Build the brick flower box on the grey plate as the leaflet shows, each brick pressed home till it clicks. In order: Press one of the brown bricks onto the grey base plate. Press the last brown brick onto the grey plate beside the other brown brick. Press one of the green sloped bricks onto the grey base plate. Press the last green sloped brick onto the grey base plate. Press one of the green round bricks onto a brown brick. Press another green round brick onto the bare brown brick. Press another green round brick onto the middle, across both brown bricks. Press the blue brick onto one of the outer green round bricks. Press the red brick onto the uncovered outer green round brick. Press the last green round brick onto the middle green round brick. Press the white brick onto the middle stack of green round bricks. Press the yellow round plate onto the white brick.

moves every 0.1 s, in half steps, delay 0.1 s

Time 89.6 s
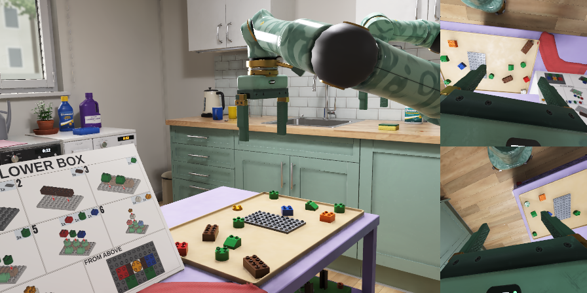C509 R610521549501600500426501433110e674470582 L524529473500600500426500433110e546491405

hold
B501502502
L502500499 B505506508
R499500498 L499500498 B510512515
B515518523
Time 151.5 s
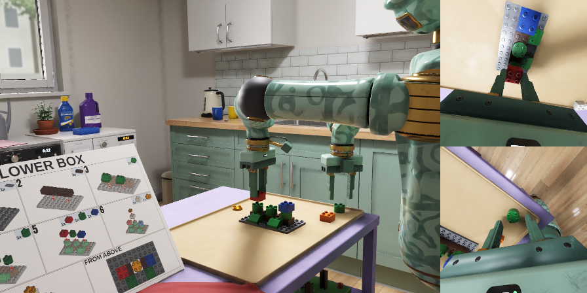C509 R588588550500600500599500516047e641524598 L527580537500600500435500424030e521509466

L500502498
hold
hold
L500502498
L500506498502502500500
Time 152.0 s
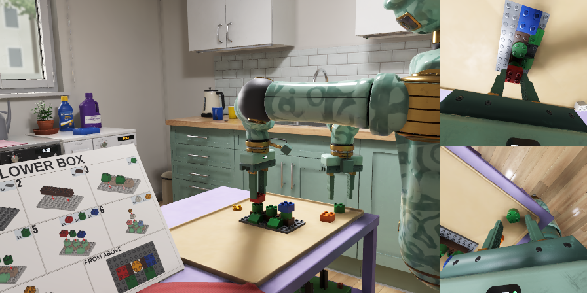C509 R588588550500600500599500516047e641524598 L527581537500600500435500424030e521509466

L500510498
L500510500
L500512500
L500516500
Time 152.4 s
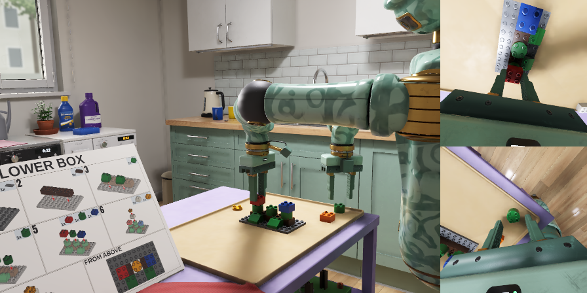C509 R588588550500600500599500516047e641524598 L527582537500600501434501425030e521510465

L500522500
L500524500
hold
L500524498
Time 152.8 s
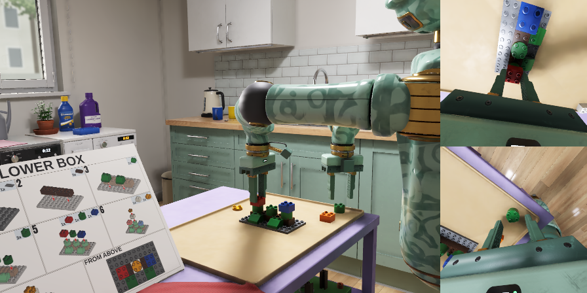C509 R588588549499600500599501516047e641524598 L527583537500600501434501425030e521511466

L500524498500500498500
hold
hold
R496514500 L500514500
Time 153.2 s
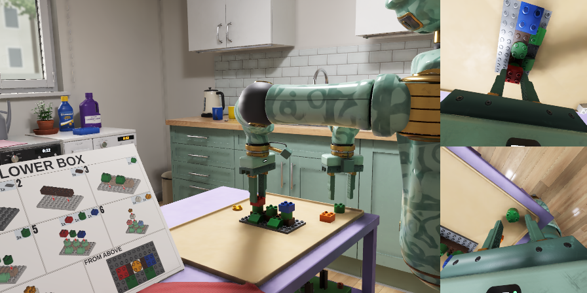C509 R588588549499600500599500516047e641524598 L527583537500600502434501425030e521511465

R496528500 L500506500
R498532500 L500502500
R500526500 L500500500
R500516500 L500498500
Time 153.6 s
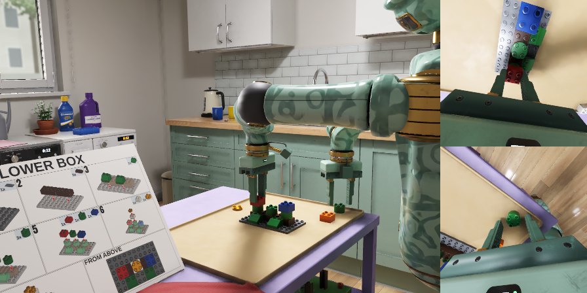C509 R588594550500600500599500516047e640527598 L527583537500600501434501425030e521511465

R500508500500500500460 L500498500500500500517
R500502500500500500460
R500500498500500500467
L502500498
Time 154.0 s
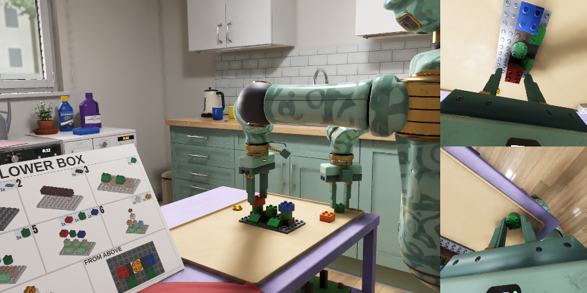C509 R588595550500600500599500516030e640527597 L527583537500600501434501425047e521511465

R502500500 L502496498
R502500500 L500482498
R500496500 L496460498500498500500
R494482497500498500500 L481442492502496502500
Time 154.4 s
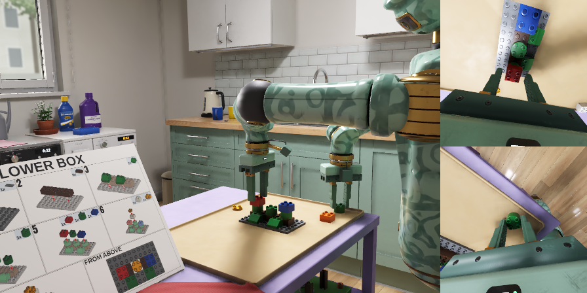C509 R588595550500600500599500516030e640527597 L526579537500600501434501425047e520509465

R481466492500492500500 L462436480502492502500
R454454480500484500500 L430462461502490504500
R427450469500474500500 L402494445500488504500
R400452460500468500500 L389518439500488504500
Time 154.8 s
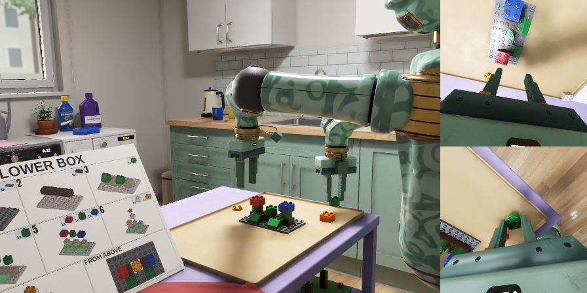C509 R579586546500600500596500527030e630524596 L513571530498600503439501421047e516504456

R385452455500464500500 L387526439502486504500
R379452452500462500500 L390530441502486504500
R379452452500462502500 L389528439502486504500
R381458454500462502500 L391528438503488506500e486520465
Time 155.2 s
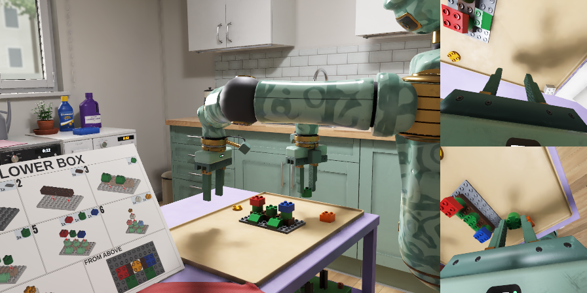C509 R554577537501600500586499551030e607517586 L489577518495600504447501415047e511509446

R389470457500464502500 L392528440503488506500
R414500466500466502500 L396526442501488506500
R443530477500468504500 L406526445501486506500
R473540491500476502500 L423522453501488506500
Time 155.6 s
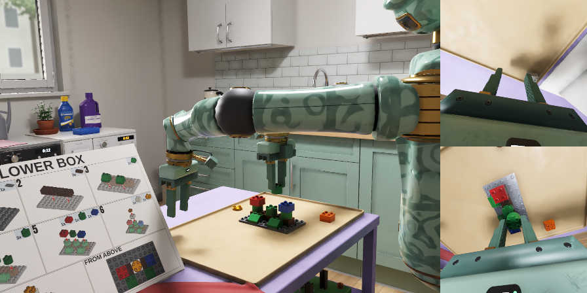C509 R536576530501600500571500571030e593514573 L467583506492600504455500410047e510515442

R490534499500486502500 L440520462501490506500
R500526500 L461514470
R502516500 L478512478500498502500
R502508500 L489504489
